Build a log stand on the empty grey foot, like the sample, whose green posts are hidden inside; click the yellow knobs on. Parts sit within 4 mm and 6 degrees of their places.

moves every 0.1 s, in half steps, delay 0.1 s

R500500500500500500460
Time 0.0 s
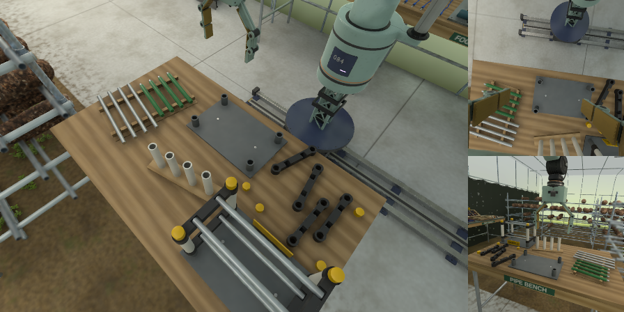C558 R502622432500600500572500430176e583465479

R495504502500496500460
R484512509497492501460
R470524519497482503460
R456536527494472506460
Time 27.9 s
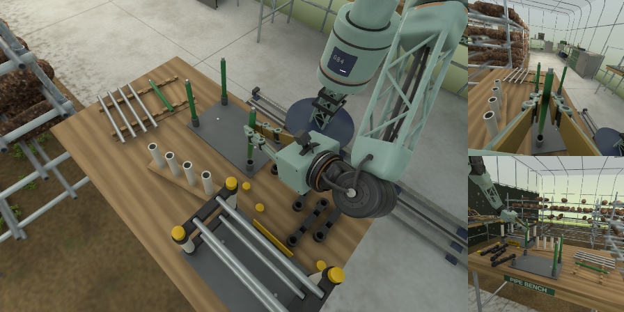C558 R522636355448539576582499557018e603539384

R503512497502500501500
hold
hold
hold
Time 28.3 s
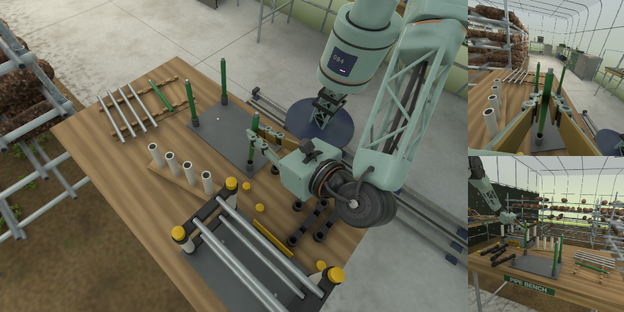C558 R523638354448537577583500556018e604544382

R502514501
R502528501
R500534500
R500532500
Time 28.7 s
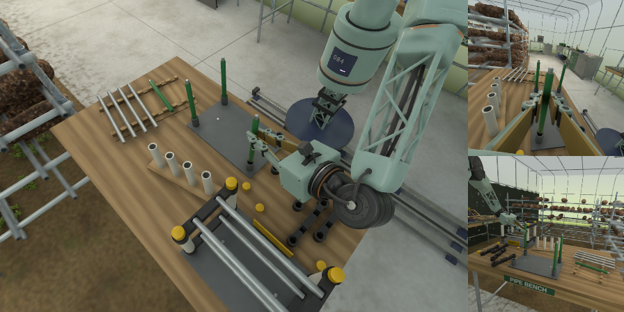C558 R523642354448537577583500556018e604545381

R500534500
R500538500
R500544500
R500542500
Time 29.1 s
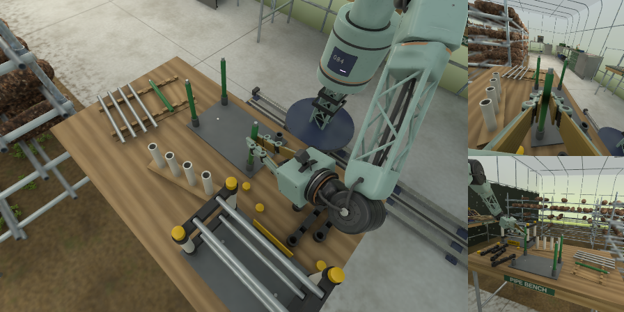C558 R523649354448537577583500556018e603550380

R500532500
R500520500
R500510500
hold
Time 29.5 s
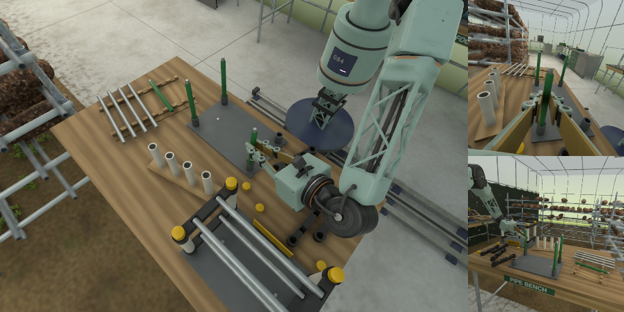C558 R523655354448537577583500556018e603555378

hold
hold
R500498500500500500516
hold
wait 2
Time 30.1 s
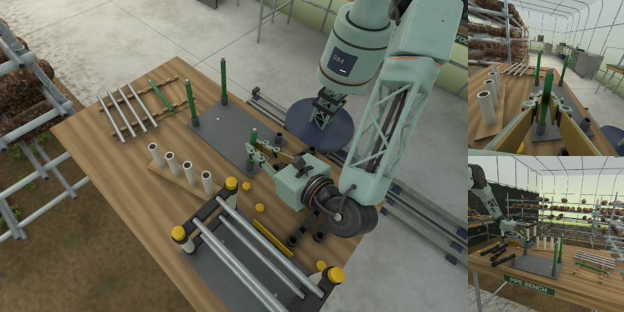C558 R523655354448537577583499556021e603555378

hold
hold
hold
hold
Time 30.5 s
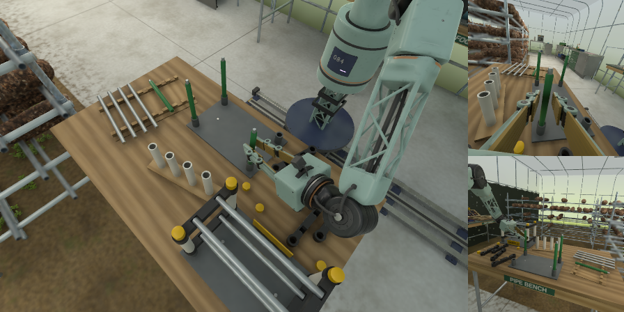C558 R523655354448537577583500556034e603555378

hold
R500482500
R499458502
R496422505496500499500
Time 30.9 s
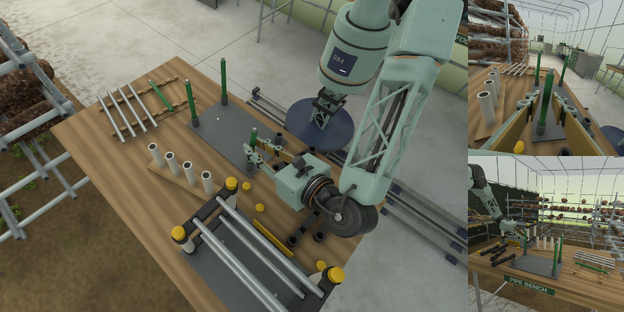C558 R523655354448537577583499556034e603555378

R490396509494500498500
R478376520491502495500
R467376533488502491500
R448390549483502488500
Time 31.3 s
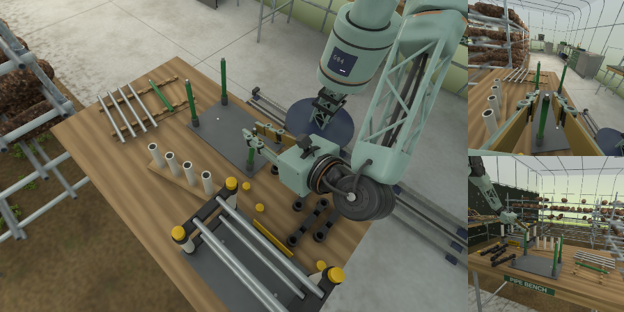C558 R521635356448540575582500557034e603538385

R436408564478500484500
R419436577473500480500
R411458587468502478500
R405486593464502476500
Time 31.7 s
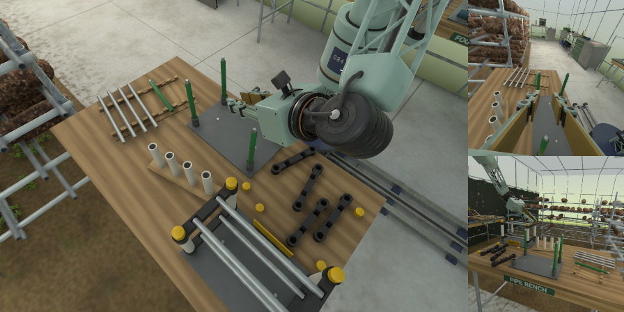C558 R509616368453556568582500557034e597513403

R404506595465500474500
R404520595465500474500
R405532591462500476500
R405540591461500478500
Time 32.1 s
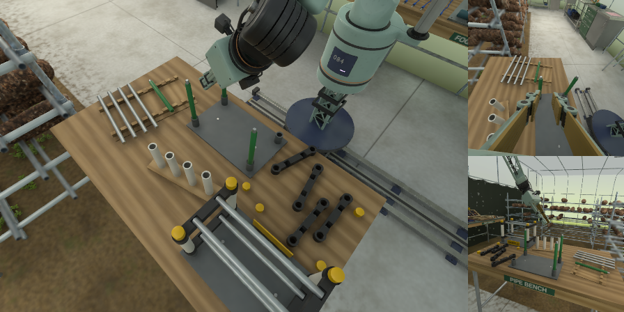C558 R489616388465577553583499556034e583496426

R408546590464500476500
R409552588466498477500
R411558587465498479500
R413560588465500479500
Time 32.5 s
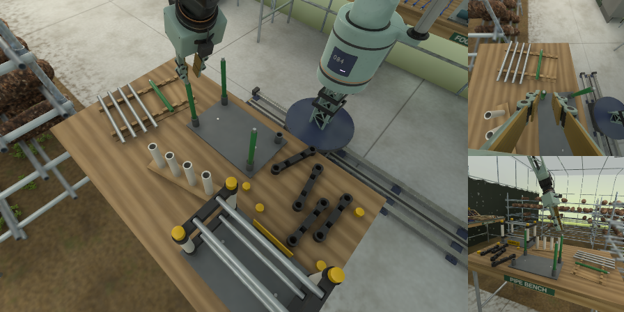C558 R470625406480592532583498556034e568492446

R412564585465500479500
R413570583467500480500
R414570584466500481500
R415572582466500481500
